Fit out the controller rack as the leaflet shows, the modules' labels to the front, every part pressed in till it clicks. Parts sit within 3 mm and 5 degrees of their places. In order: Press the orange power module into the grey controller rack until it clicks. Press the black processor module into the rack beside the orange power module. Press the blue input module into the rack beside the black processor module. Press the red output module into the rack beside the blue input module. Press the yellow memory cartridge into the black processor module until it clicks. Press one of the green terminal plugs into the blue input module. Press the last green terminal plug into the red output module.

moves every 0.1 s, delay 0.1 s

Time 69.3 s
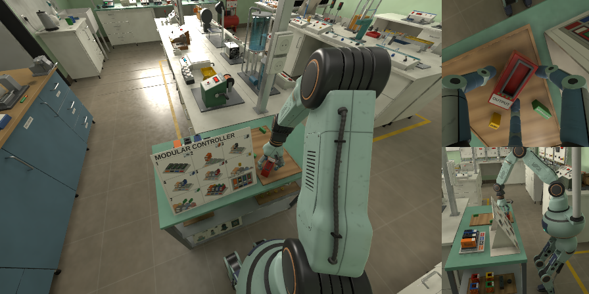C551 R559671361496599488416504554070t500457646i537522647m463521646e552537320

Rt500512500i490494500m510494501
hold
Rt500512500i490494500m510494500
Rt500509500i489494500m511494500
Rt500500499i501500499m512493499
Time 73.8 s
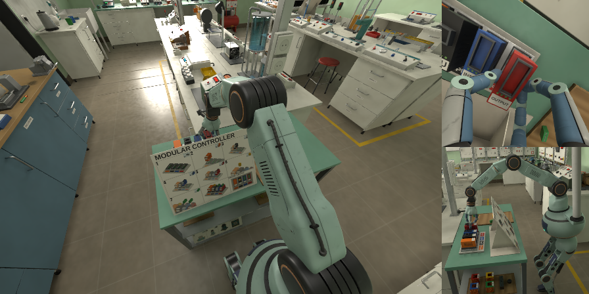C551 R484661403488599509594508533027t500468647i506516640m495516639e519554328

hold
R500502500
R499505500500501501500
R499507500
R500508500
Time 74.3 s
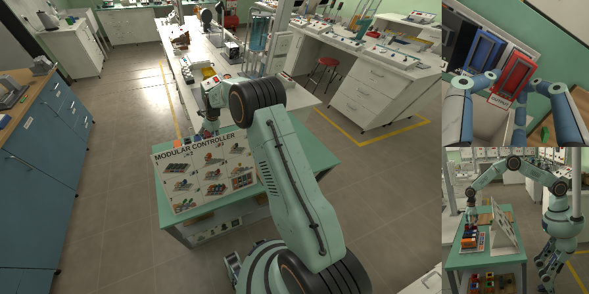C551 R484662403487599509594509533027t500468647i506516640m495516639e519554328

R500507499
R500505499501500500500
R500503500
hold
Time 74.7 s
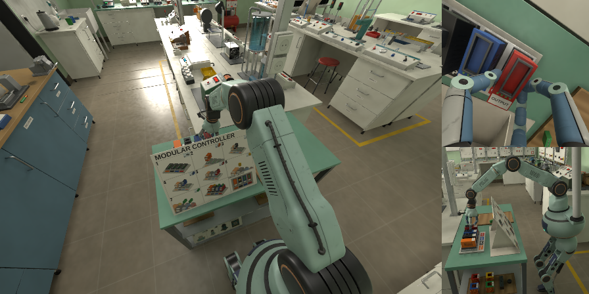C551 R484665403487599510594509532027t500468646i506516640m495516639e519555328

hold
R500505500
R499509500
R499511500
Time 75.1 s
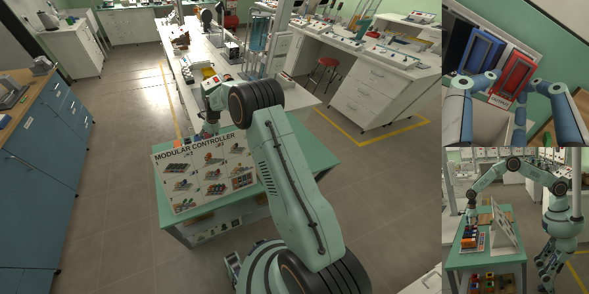C551 R484665403487599511594509532027t500468646i506516640m495516639e519556329

R500513500
R500516499
R500517499
R500514500
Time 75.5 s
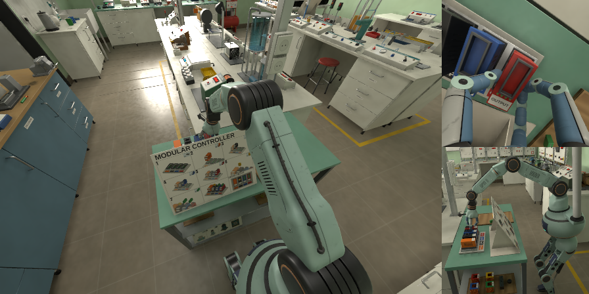C551 R484667404487598511594509533027t500469646i506516640m496516639e518557330

R500513500
R500508500
R500502500
R500501500
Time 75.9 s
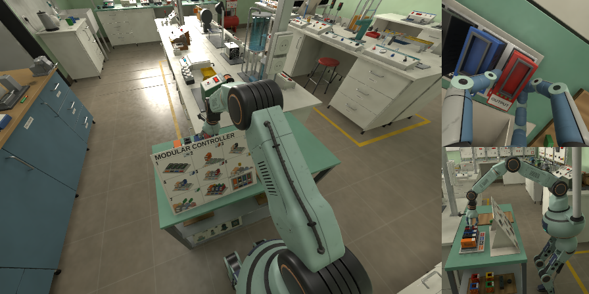C551 R484667403487599511594509533027t500469646i506516640m496516639e518557329

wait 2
Rt500522492i487488491m512488491
R500501500t500499500i499500500m501500500
Rt500498500i502501500m498501500
Rt500496500i503502500m497502500
Rt500495500i511503503m489503503
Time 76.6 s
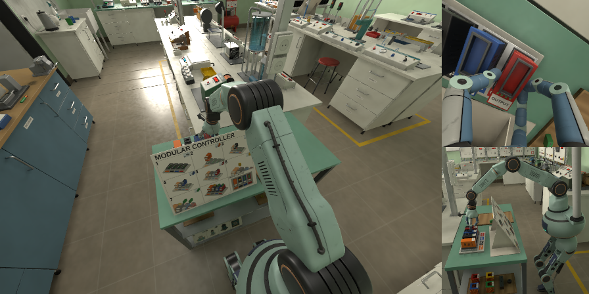C551 R484667403487599510594509533032t500466647i507517641m494517640e518556329

Rt500495500i514505504m485503505
R500500500t500494500i517500505m482500506
Ri513498503m486499504
R499497500t500494500i509497502m490498502
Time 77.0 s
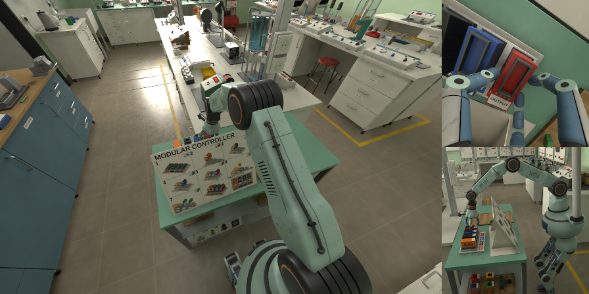C551 R484667403487599510594509532047t500463646i522520645m478519645e518557329

R499491500t500494501i505499501
R500482500
R502474501500501501500i502500501
R509467504499502504500t500500501
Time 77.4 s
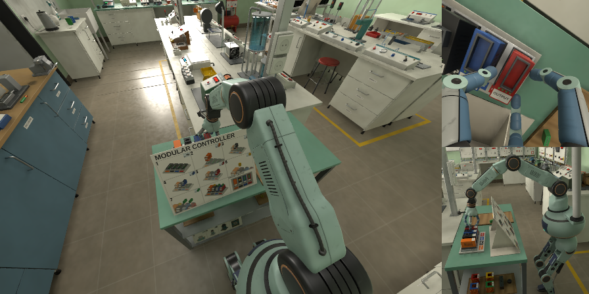C551 R484661403487599510594509532057t500458647i529518646m471518646e519554328

R519463507498503508500t500506500
R527465510498504515500t500508500
R532474511499505522500
R534483511499506527500
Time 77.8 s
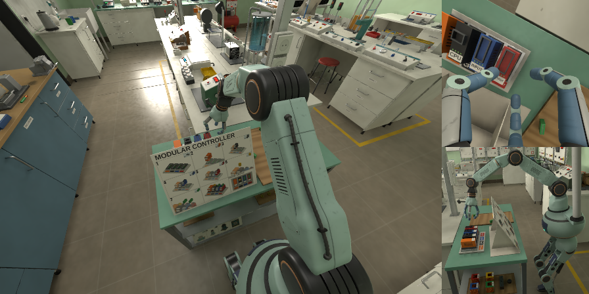C551 R493647407471595510593526527054t500464647i530518647m471517646e527547325

R533492509499506529500
R531497507500506530500
R534499507500508530500
R540501506499510526500
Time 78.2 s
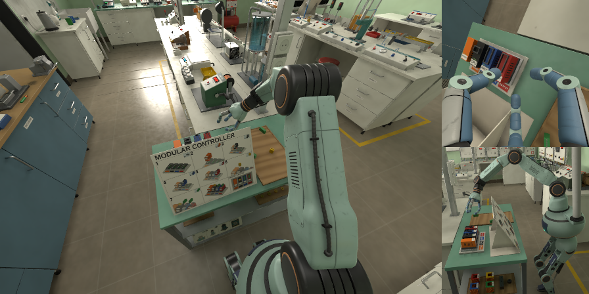C551 R506643410435575514576563518053t500466647i530518647m471517646e543547328

R547501504498512521500
R553501499495515515500
R559501494492517508500
R558500490490517501500
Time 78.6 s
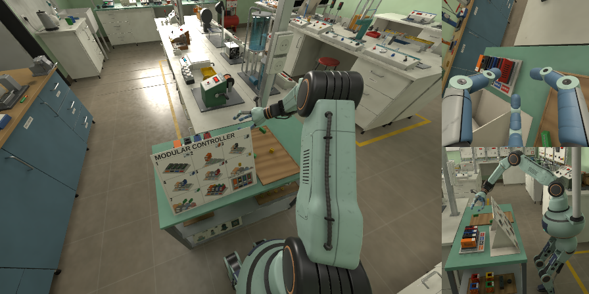C551 R528643411421555526558582501053t500466647i530518647m471517646e559551330

R553499486488516495500
R543499485487513488500
R534499485486511481500
R526500486485509477500
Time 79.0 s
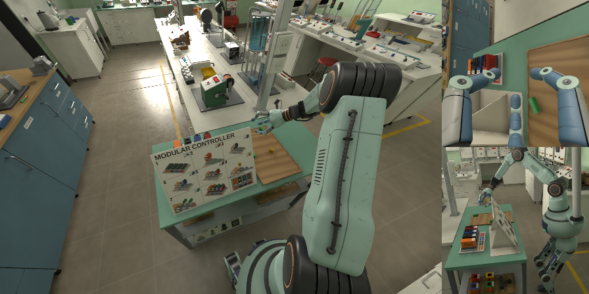C551 R550642405434568532563573473053t500466647i530518647m471517646e566545324

R522501487484507474500
R521504487484507473500
R521508487484507473500
R522516486485507475500
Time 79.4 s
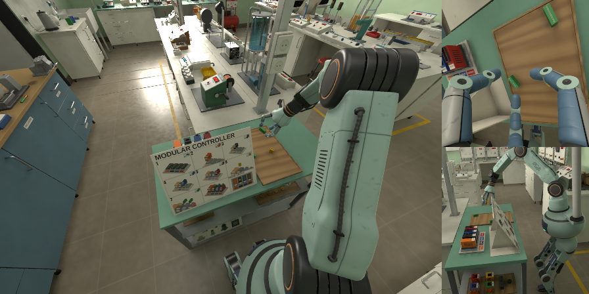C551 R561644398467593519579538452053t500466647i530518647m471517646e561537318

R522527485488506478500
R519535486491505484500
R514538489494503490500
R509533493497502494500
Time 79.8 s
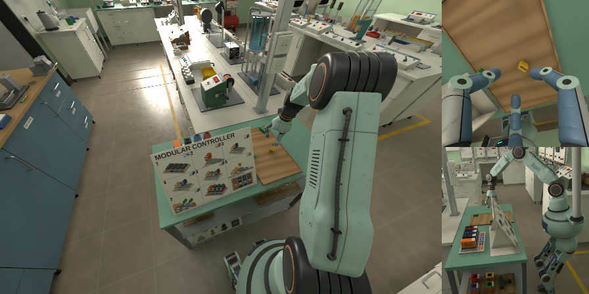C551 R571657391494600504580508441053t500466647i530518647m471517646e558539321

R504522497
R500511499
R499504500
R500501500
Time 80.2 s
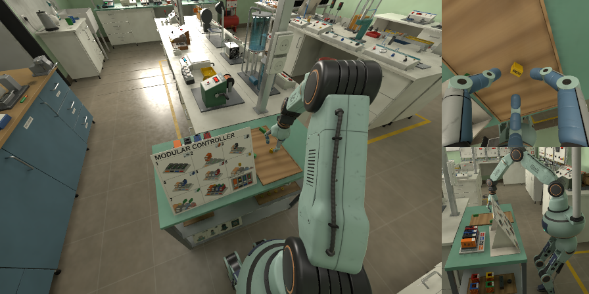C551 R572665390497600503580504440053t500466647i530518647m471517646e558544325

hold
R500500500
R499501501t500506500i495497500m503498501
R499504503
R499510504m504497501
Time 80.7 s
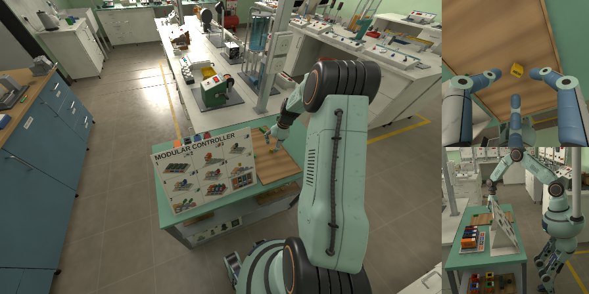C551 R572666390497600503580504440049t500468647i528517647m472517647e558544325

R498516505499501500500t500504499i496497499m504497499
R499518504t500510497i488493496m512493496
R500518502t500501500i499499500m501499500
R500514501501500500500t500498501
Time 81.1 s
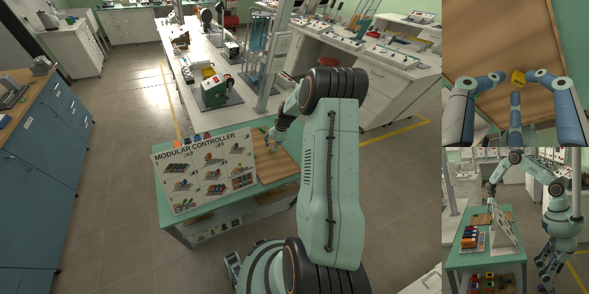C551 R572673392497600501579503439031t500476645i520512645m479512645e558549329

R500509500
R500505500
R500502500t500499500
hold
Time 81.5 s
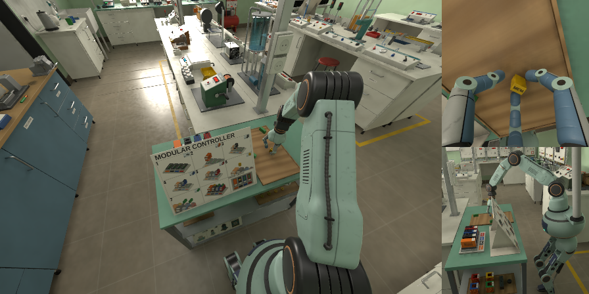C551 R572676392497600502579503439039t500472647i524513647m476514647e559552330

hold
Rt500513500i490494500m511494500
hold
Rt500513500i489494500m512493500
Rt500503499i497498499m504498499
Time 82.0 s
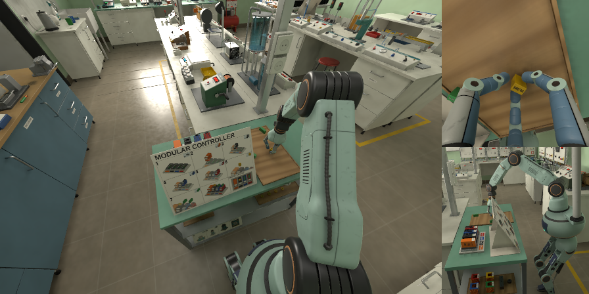C551 R572676392497600502579503439020t500483647i516509647m484509647e559552330

Rt500506497i492495496m509495495
Rt500510494i485492491m515492491
Rt500514493i481490488m519490488
Rt500512494i481491489
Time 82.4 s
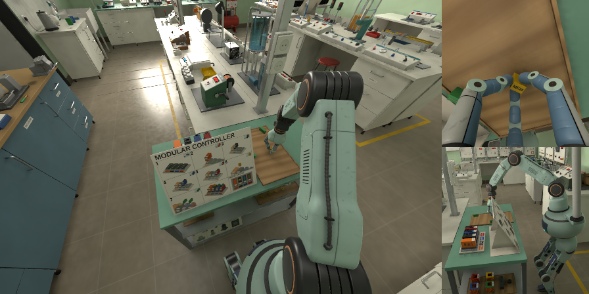C551 R572676392497600502579503439012t500488645i514506646m487506646e559552330

hold
hold
R500496500
R499490500
R497479501
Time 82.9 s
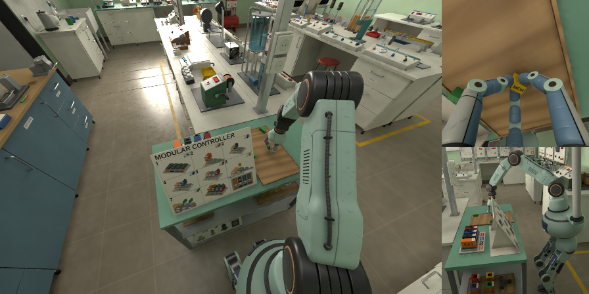C551 R572676392497600502579503439011t500489645i514506646m487506646e559551330

R494468503500499500500
R486460507500497500500
R477458510499496500500
R465463515499494500500
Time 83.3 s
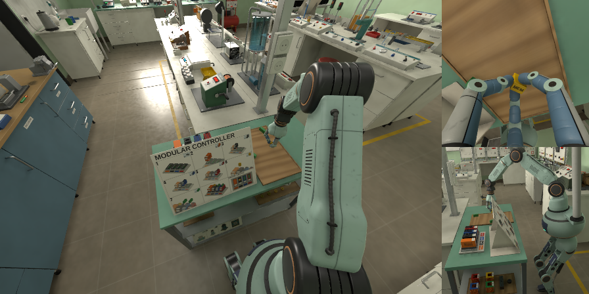C551 R569663394497600503580504441011t500489645i514506646m487506646e556545326

R455474519500491500500
R447484520500489499500
R443492519500487499500
R442498516500486500500
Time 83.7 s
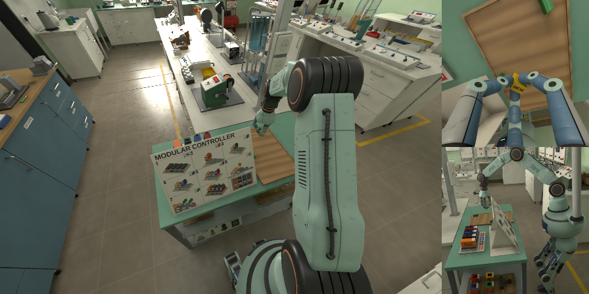C551 R550650401498600502587503451011t500489645i514506646m487506646e547543325

R440500513500484500500
R440500510501483500500i481493489m519492489
R439501507501483500500
R439501503500483500500
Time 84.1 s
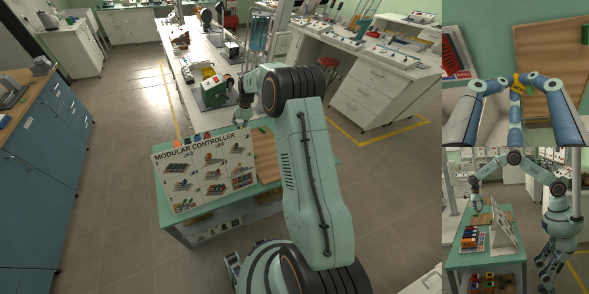C551 R524649407499600502596502473011t500489645i514506646m487506646e535549328

R439500501500483500500
R439500497500483500500
R439500493500484500500
R439500490500485500500
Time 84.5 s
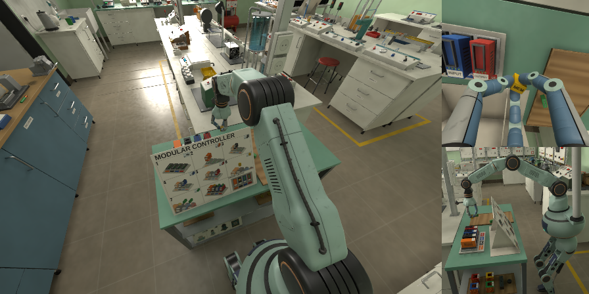C551 R497650408499600501600501499011t500489645i514507646m487507646e522555330

R441500487500486500500
R441500483500486500500
R443501482500488500500
R451503483500491500500
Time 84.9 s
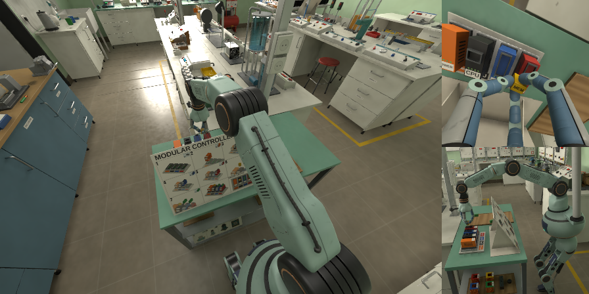C551 R470650402500600501598500521011t500489645i514507646m487507646e509562328

R462505485500493500500
R478506491
R489505495500498501500
R496503498
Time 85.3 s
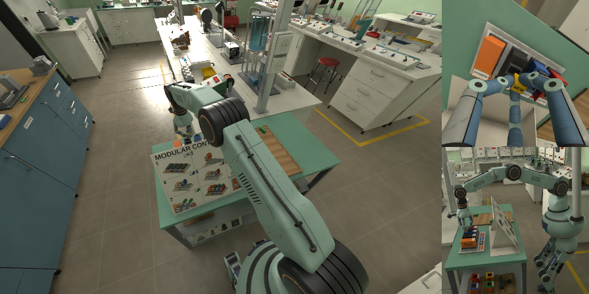C551 R453651396500600501595499532011t500489645i514507646m487507646e501567326

hold
hold
hold
R500502500
R500504500t500510495m519493489
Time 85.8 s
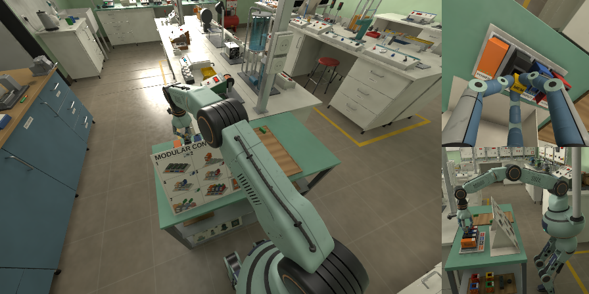C551 R452652396500600501595500533011t500489645i514507646m487507646e500567326

R500506500501500500500
R500508500501499499500
R499508499
R499508500
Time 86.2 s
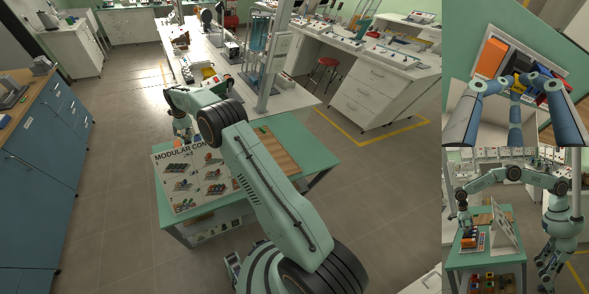C551 R452655396500600502594499533011t500489645i514507646m487507646e500568326

R500506500
R501504500
R501504500
hold
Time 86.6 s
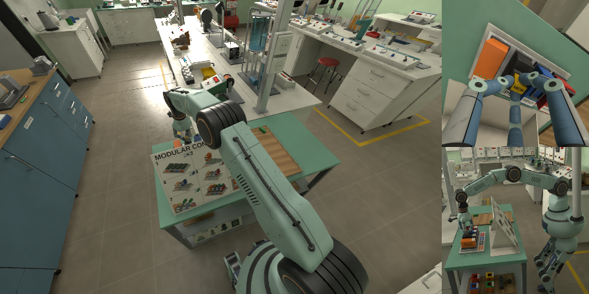C551 R452657396500600502594499533011t500489645i514507645m487507646e499569326

Rt500509495i480494489
hold
Rt500512493i477492486m523491486
R500506500t500517490i472488481m528488480
R500509500i471488480m529487479
R501512500t500517490i471488480
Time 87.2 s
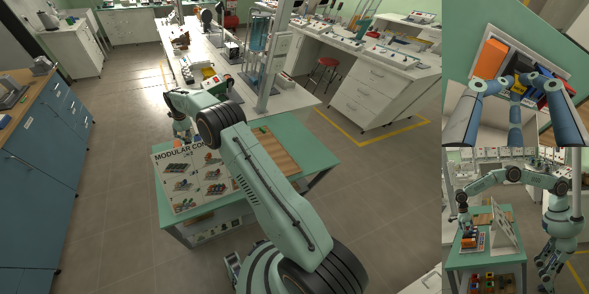C551 R452657396500600502594499533010t500490644i513506645m488507645e499569326

R501513500
R501515500
R501515500t500518488i472486480m527485480
R500515500
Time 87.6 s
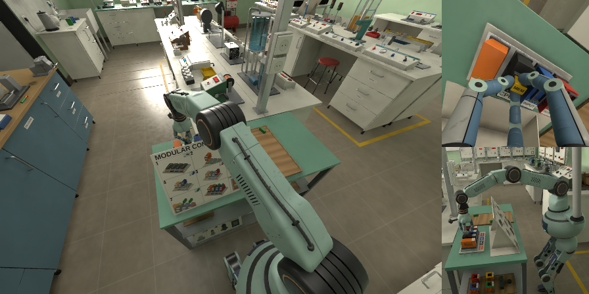C551 R452659396500600503594499533010t500490644i513506645m488506645e499570327

R500514500
R500508500
R500502500
R500501500
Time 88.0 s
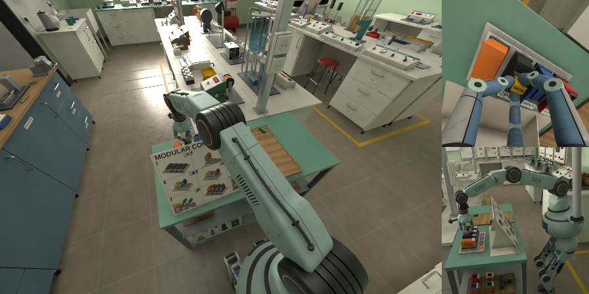C551 R452659396500600502594499533010t500489644i513506645m488506645e499570326

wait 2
Rt500510495i485493492m515492492
R500501500t500501500i499500500m501500500
Rt500498500i502501500m498501500
Rt500496500i503502500m497502500
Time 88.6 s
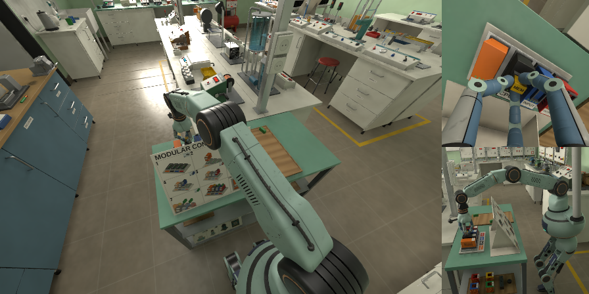C551 R452658396500600502594499533012t500488645i515506646m487506646e499570326

Rt500488500i509506500m491506500
Rt500484502i511508501m488508501
Rt500487502i509507501m486509502
Ri504504501m494504501
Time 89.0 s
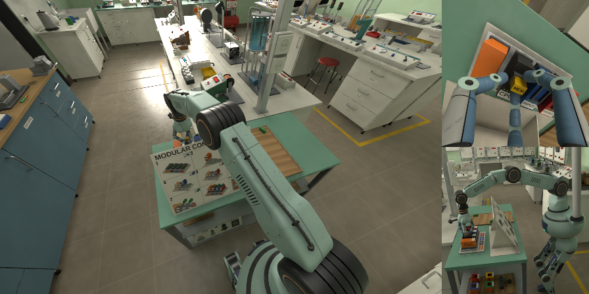C551 R452659396500600502594499533034t500475645i523512646m478512646e499570326

hold
hold
R500497500m501500500
R500491500
R502484501500500501500
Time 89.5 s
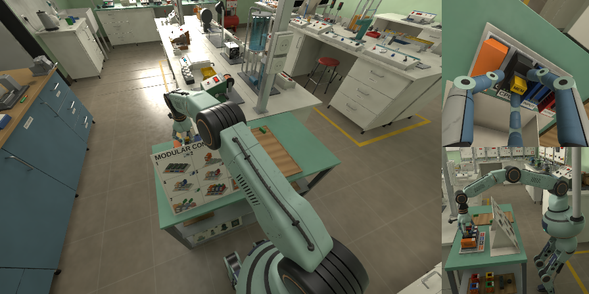C551 R452658396500600502594499533042t500471646i525515647m474515646e499570326

R506478502500500502500
R514475504500500505500
R524475507499500511500
R532480510498500517500
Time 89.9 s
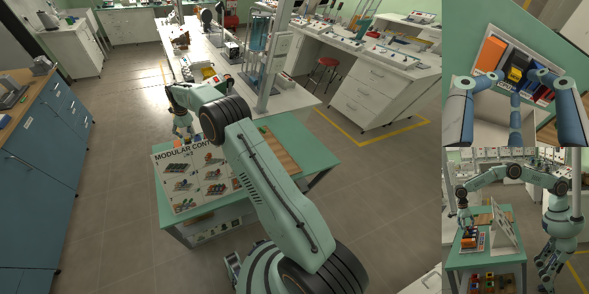C551 R455650397496600502594503533042t500471646i525515647m475515646e503563325

R535488511498500523500
R536494512499501527500
R534498511500501528500
R532500510500501529500
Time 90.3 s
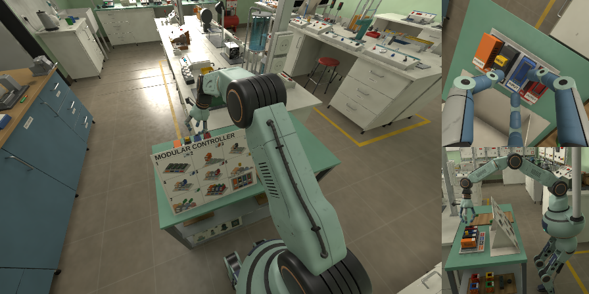C551 R469643401465594501589533532042t500471646i525515647m475515646e520551326

R532501511501501529500
R536502513504501527500
R541501515505502525500
R546501516506503520500
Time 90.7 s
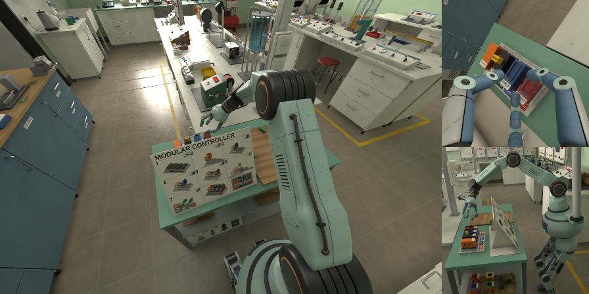C551 R483643406430571504568565533042t500471646i525515647m475515646e536551330

R550501517507504513500
R554501518507505507500
R555500518507505502500
R556500519507505498500
